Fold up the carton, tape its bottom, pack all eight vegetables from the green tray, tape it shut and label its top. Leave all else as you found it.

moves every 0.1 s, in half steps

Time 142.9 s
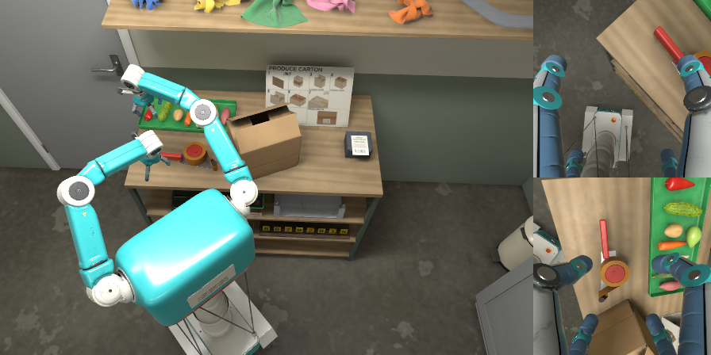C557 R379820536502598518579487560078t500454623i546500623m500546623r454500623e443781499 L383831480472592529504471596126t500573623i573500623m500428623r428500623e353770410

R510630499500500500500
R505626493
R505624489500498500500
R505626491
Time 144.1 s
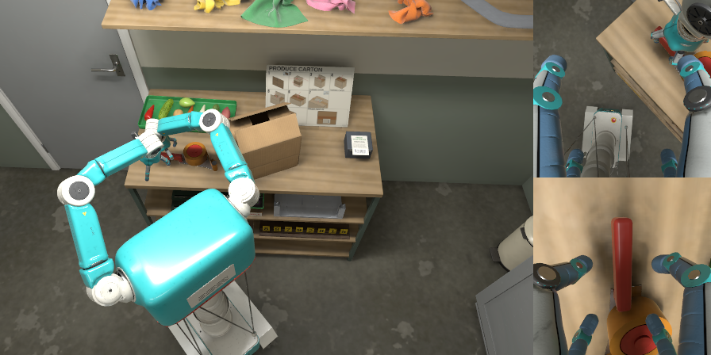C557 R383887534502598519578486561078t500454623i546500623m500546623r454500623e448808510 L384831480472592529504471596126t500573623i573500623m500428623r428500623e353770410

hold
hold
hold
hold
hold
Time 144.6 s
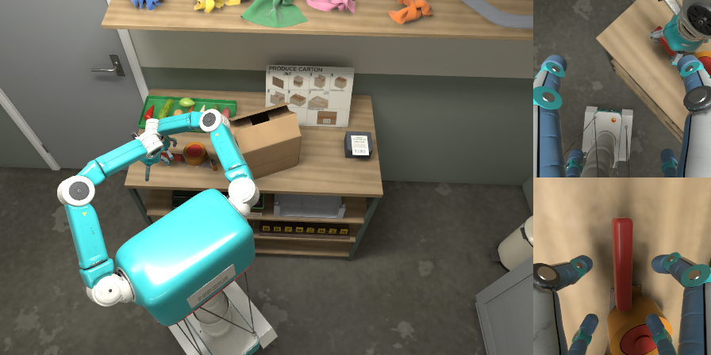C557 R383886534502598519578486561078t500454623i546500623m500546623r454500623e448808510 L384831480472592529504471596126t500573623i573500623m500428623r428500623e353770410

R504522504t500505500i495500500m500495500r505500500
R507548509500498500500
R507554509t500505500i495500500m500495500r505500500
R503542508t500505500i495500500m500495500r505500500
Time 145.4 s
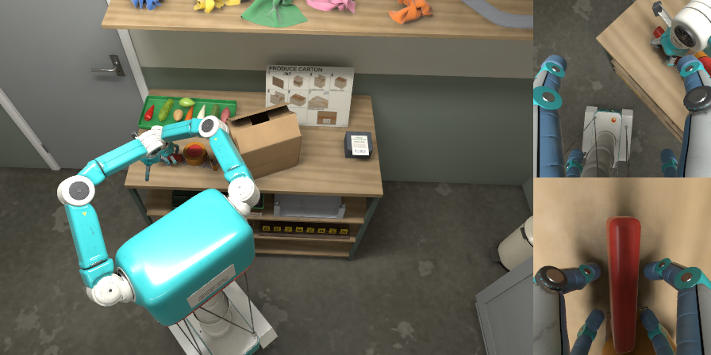C557 R384902536502598519577486562053t500466623i533500622m500533622r467500622e446818510 L384831480472592529504471596126t500573623i573500623m500428623r428500623e353770410

Rt500510498i486500497m500486497r514500497
Rt500497501i504500501m500504501r496500501
Rt500502501i498500501m500498501r502500501
Rt500503501i498500501m500498501r502500501
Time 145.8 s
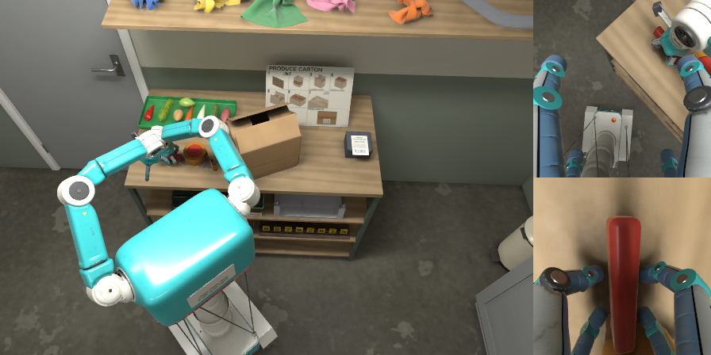C557 R384902536502598519577486562050t500468623i531500623m500531623r469500623e446818510 L384831480472592529504471596126t500573623i573500623m500428623r428500623e353770410

Ri496500501m500496501r503500501
Rt500505500i495500500m500495500r504500500
Rt500505500i495500500m500495500r504500500
Rt500505500i495500500m500495500r505500500
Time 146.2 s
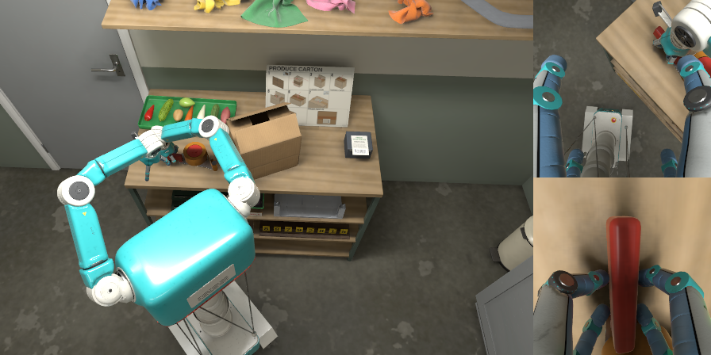C557 R384902536502598519577486562037t500475623i525500623m500525623r474500623e446818510 L384831480472592529504471596126t500573623i573500623m500428623r428500623e353770410

Rt500505500i495500500m500495500r505500500
Rt500500499i495500500m500495500r505500500
Rt500502499i498500499m500498499r501500499
Rt500515493i480500490m500480490r519500491
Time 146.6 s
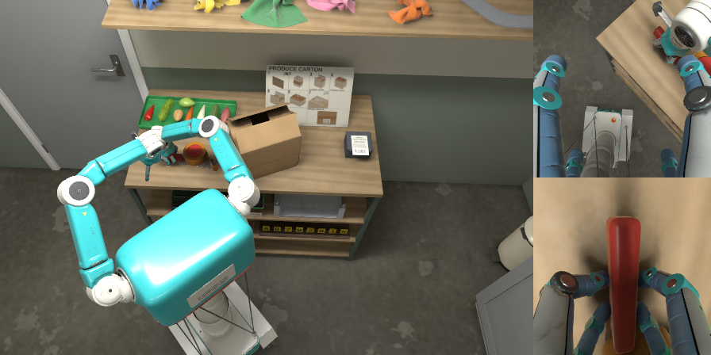C557 R384902536502598519577486562034t500476623i523500623m500523623r476500623e446818510 L384831480472592529504471596126t500573623i573500623m500428623r428500623e353770410

Rt500527485i465500476m500465476r535500477
Rt500533477i458500464m500458464r543500465
Rt500531479i459500466m500459466
Ri460500467m500460467r542500465
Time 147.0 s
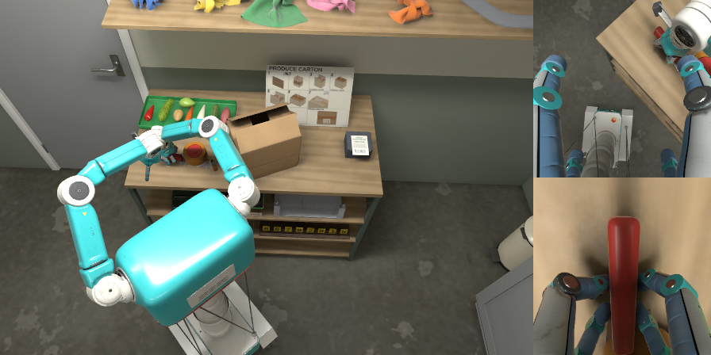C557 R384902536503598519577486562027t500480622i520500621m500520621r478500622e446818510 L384831480472592529504471596126t500573623i573500623m500428623r428500623e353770410

Rm500461468
Ri461500468
hold
R500488498 L498492498502500498500
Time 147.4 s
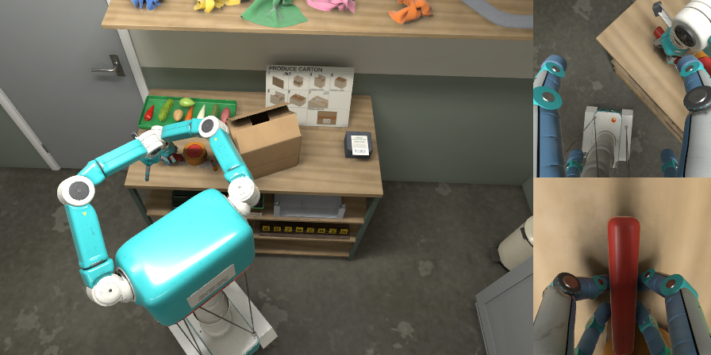C557 R384902536503598518577486562027t500480622i520500621m500520621r478500622e446818510 L384831480472592529504471596126t500573623i573500623m500428623r428500623e353770410

R500456498 L484464502510504483500
R502420496 L465434506518508468500
R509396489 L455420505523510460500
R516388482m499459466 L457420505525510461500
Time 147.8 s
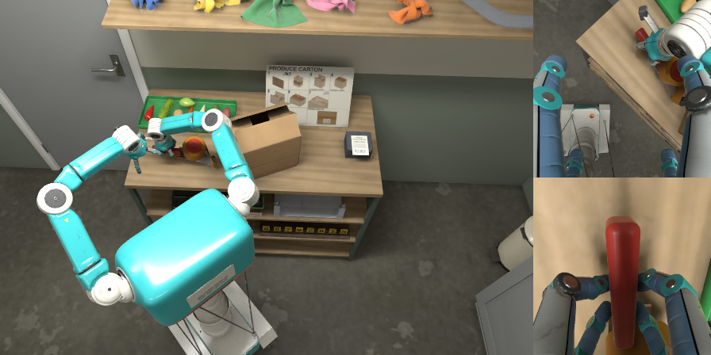C557 R385885535501598519577487562028t500480622i520500621m500521622r479500622e450809511 L377818482495591542501458591126t500573623i573500623m500428623r428500623e339769402

R527384475 L461420506523510460500
R532382467e539426496 L459420505523510460500
R534380466e543424491 L457422507523510460500
R536380464e542432489 L457422507525510461500
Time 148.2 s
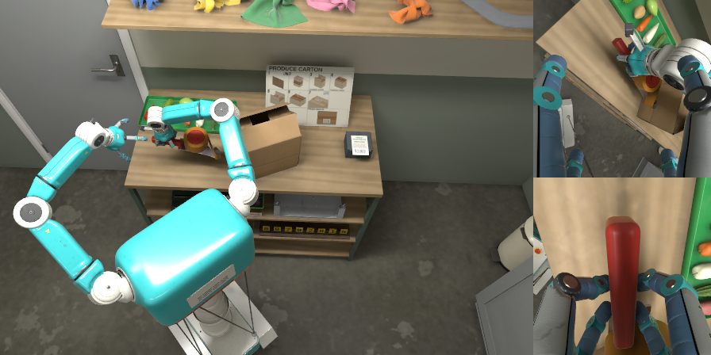C557 R391861529500598519577487562028t500480622i520500621m500521622r479500622e459793511 L369801485525580555493444583126t500573623i573500623m500428623r428500623e324773393

R536380464e540440486 L459422507525510461500
R536380464e536442482 L459422507523510460500
R534380464e534444480 L459424507523512460500
R535380462e531448477 L459424507523512460500
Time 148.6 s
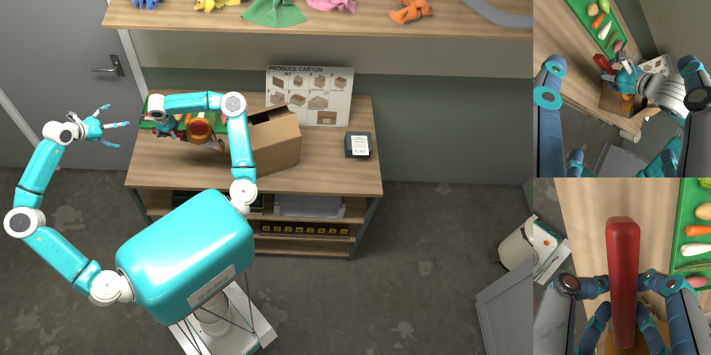C557 R398836522501598519577487562028t500480622i520500621m500521622r479500622e469781507 L360784487551558564482435573126t500573623i573500623m500428623r428500623e315781389

R536380464e529450475 L461424508525510461500
R536380464e525454473 L461424508525510459500
R534380464e519456472 L461424508523510458500
R532388465e515460474 L463430508520510462500
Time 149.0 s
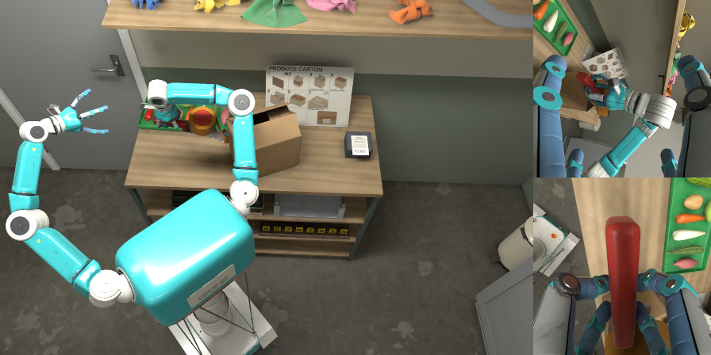C557 R405811515501598519577487562028t500480622i520500621m500521622r479500622e475771502 L352767489569528567466431564126t500573623i573500623m500428623r428500623e313789392

R521428476e506474483 L479456504515506478500
Re499490492 L494484499
R502494498
hold
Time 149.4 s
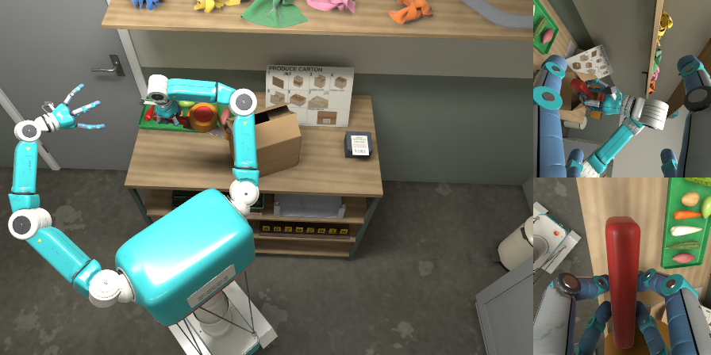C557 R407805513501598519577487562028t500480622i520500621m500521622r479500622e477768500 L350763490572521567463431562126t500573623i573500623m500428623r428500623e313791393

hold
R500494496500500496500t500529480i461500469m499459465r541500464
L504496496
L504496496
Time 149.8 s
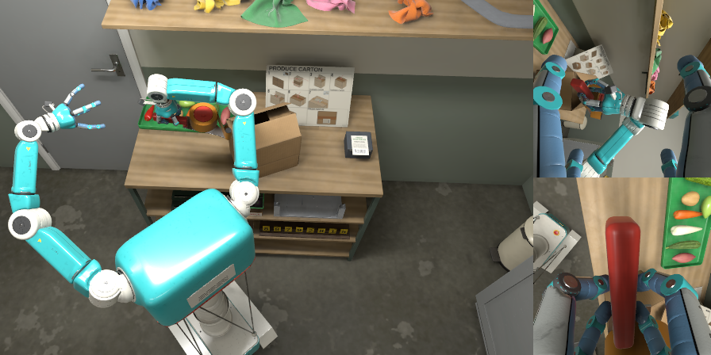C557 R407805513501598519577487562028t500480621i520500621m500521622r479500622e476768500 L350763490572521567463431562126t500573623i573500623m500428623r428500623e313791393

R502496498
L502496496
R502496496500500496500
hold
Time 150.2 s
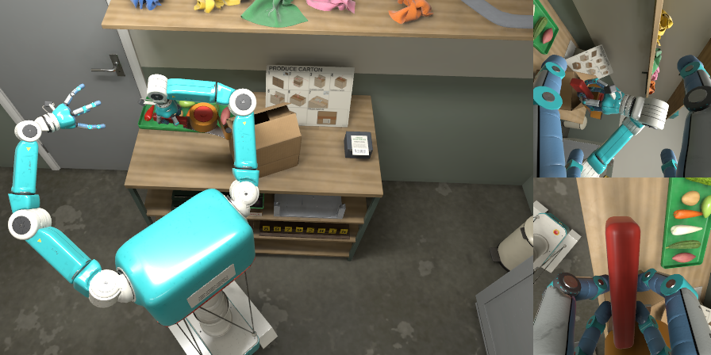C557 R407805513502598519577487562028t500480621i520500621m500521622r479500622e476768500 L350763490572521567463431562126t500573623i573500623m500428623r428500623e313791393

B500500502
B498500508
B496500518
B494500527
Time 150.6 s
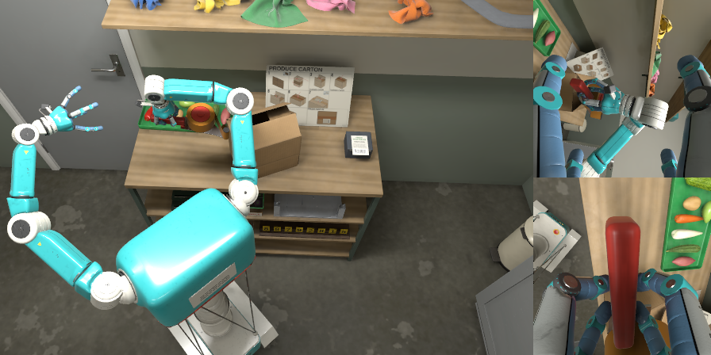C557 R404806511501598519575487565028t500480621i520500621m500521622r479500622e474768500 L348763486569521569460431560126t500573623i573500623m500428623r428500623e314791390

R501492494 L503496492 B492501535
L500498496 B490502544
B489504553
R500496498 L498496496 B487505562
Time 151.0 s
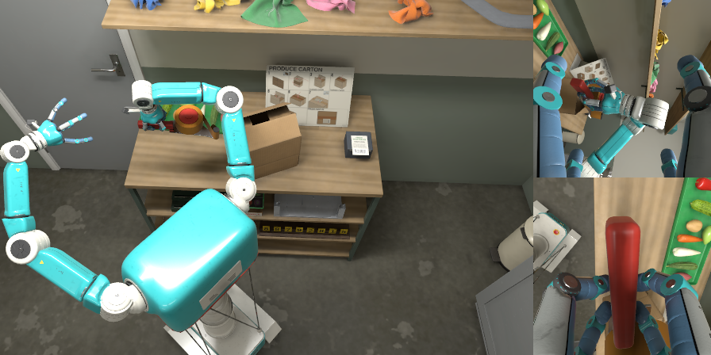C557 R392805505499598519567487573028t500480621i520500621m500521622r479500622e464768503 L340763473560521577453431555126t500573623i573500623m500428623r428500623e318791374

B485507571
R500496498 B485508582
Rt500529481i461501470m499459464r541500463 L502496496500498500500 B484510592
R496496498 B482511597
